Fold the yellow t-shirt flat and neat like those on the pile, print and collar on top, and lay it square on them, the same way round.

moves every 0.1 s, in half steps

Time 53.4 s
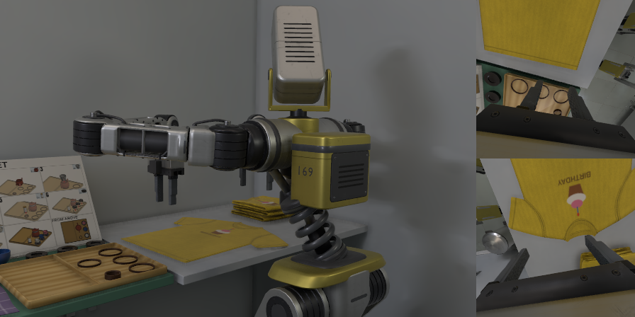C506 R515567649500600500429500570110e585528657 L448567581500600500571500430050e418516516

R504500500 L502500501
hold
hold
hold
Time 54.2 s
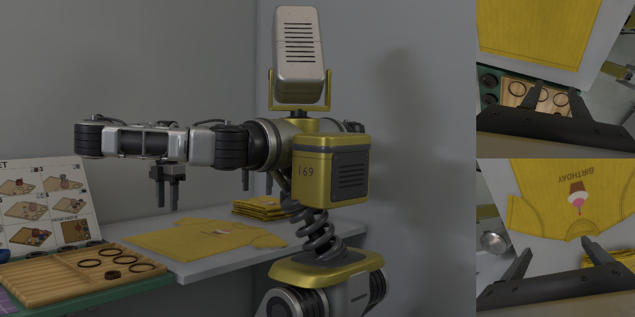C506 R516572650500600500429500570086e587530657 L449573582500600500571500430050e418518517

R508542506 L508542506
R509546505500500500489 L508546506
R509548505 L508548506
R510548507500502500490 L509548509
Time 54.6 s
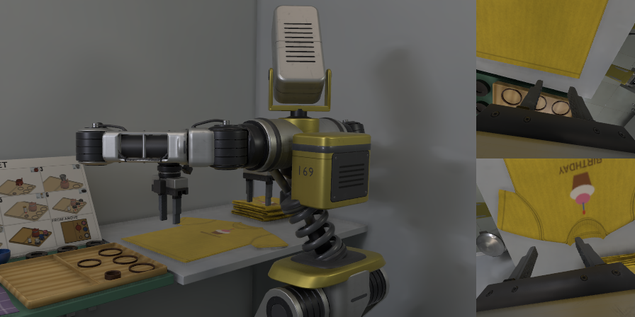C506 R518583651500600500429500570064e589534656 L451583584500600500571500430050e418522519

R510548507 L509548509500502500500
R509546505500500500492 L508546506
R509542505 L508542506
R508540506500500500494 L506538506
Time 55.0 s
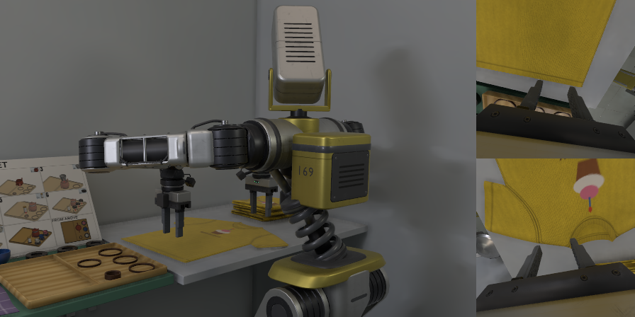C506 R520592652500600500429500570050e592537655 L453592585500600500570500429050e419527522

R506534506 L505534503e503510511
R505526503 L505526503
R504514502 L503514504
hold
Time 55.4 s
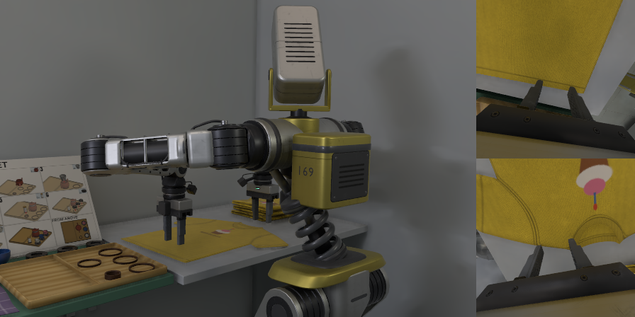C506 R521597653500600500429500571050e593539654 L454597586500600500571500429050e419529524

R500500500
hold
L500502500
R499508502 L500508500
R499518502 L500518500
R498526504 L500526500
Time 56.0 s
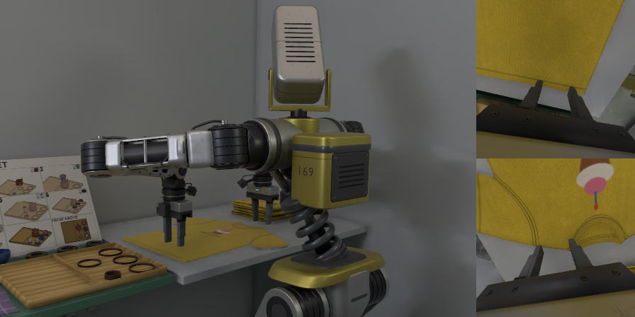C506 R521599653500600500429500571050e593540654 L454599586500600500571500429050e419530524

R500528504 L500528500
R500526504 L498526499500498500500
R499522502 L497522501
R499512502
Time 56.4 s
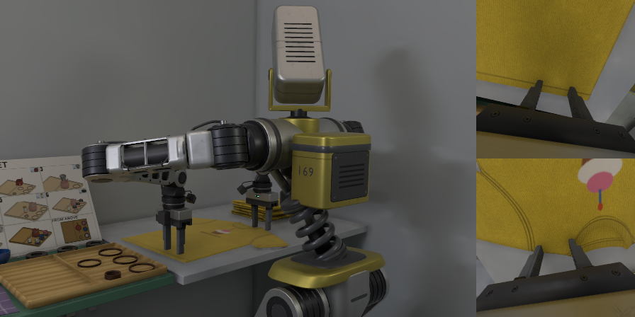C506 R521605654500600500429500570050e592542653 L453605586500600500571500430050e420533524

L502504501
R500500500
L500500500
hold
R500502500 L500502500
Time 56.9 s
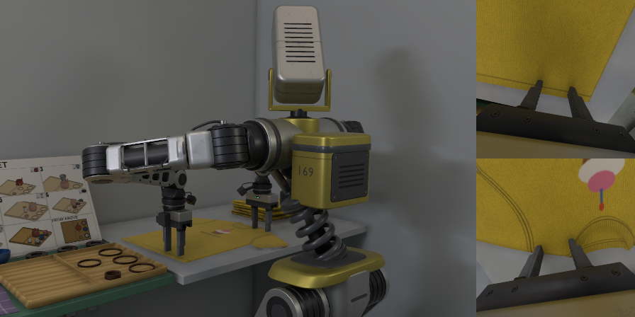C506 R521605654500600500429500570050e592542653 L453605586500600500571500430050e420533524

R500504500 L500504500
L500506500
R500502500 L500508500
R500502500 L500508500
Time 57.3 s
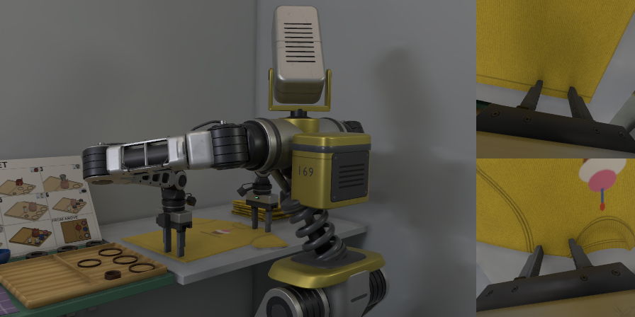C506 R521606654500600500429500571050e592542653 L453606586500600500571500430050e420533525

R500504500 L500508500
R500504500 L500508500
hold
R499504502
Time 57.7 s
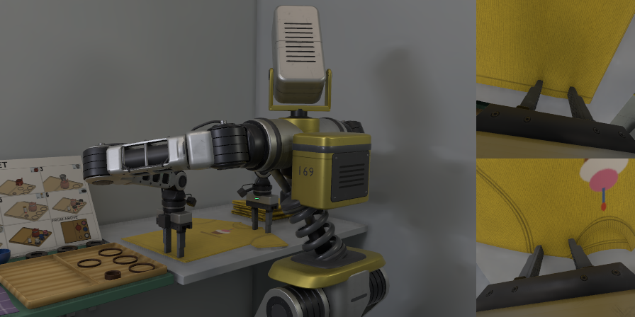C506 R521606654500600500429500571050e592543653 L453607586500600500571500430050e420534525

hold
R500504500 L500506500
R500504500500500500493 L500506500500500500493
hold
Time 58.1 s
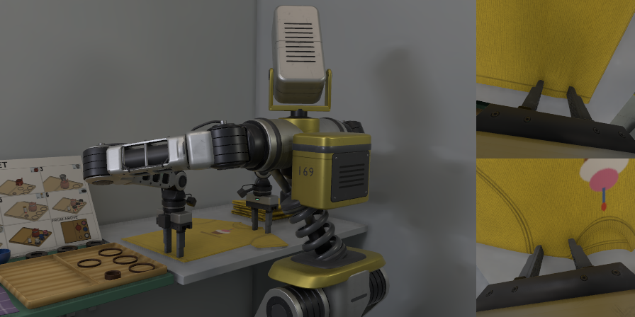C506 R521607654500600500429500571050e592543653 L453607586500600500571500430043e420534525

hold
hold
R500506500500500500496 L501506498500500500496
hold
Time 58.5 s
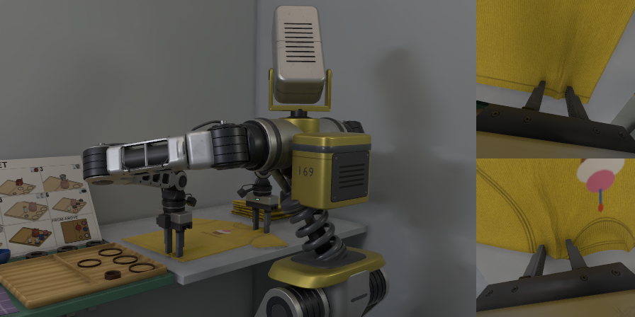C506 R521607654500600500429500570039e592543653 L454606586500600501571500430040e420534525

R502504501500500500494 L499506497498500499494
hold
R503506499501500498495 L498506499500500500495
hold
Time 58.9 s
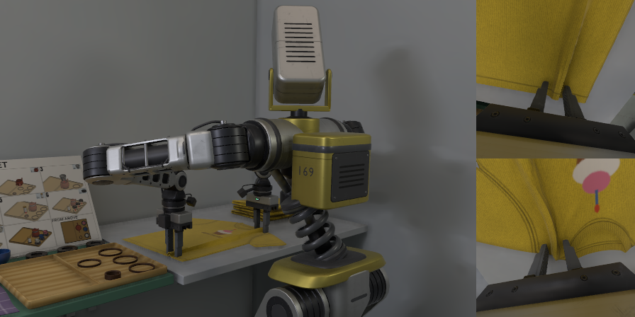C506 R521607654499600501429499570029e593543653 L453606586500600500571500429029e420534525

R500506500498500499494 L501506498500500500494
hold
R500506500500500500496 L499506497498500499495
hold
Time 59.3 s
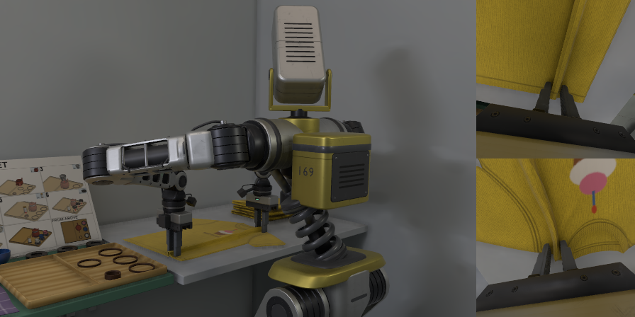C506 R521607654499600500429499570019e592543653 L454606586500600501571500429019e420534524

R503506499499500497492 L498508499499500502493
hold
R502506501500500500494 L501506498498500499493
R502506501500500500494 L501506498498498499494
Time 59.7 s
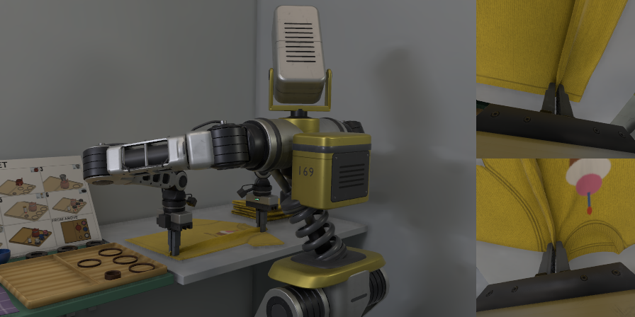C506 R521607654500600500429499570005e592543653 L454606586500600500571500429005e420534525

L498506499500498500495
L498508499500500500500
hold
L500506500
hold
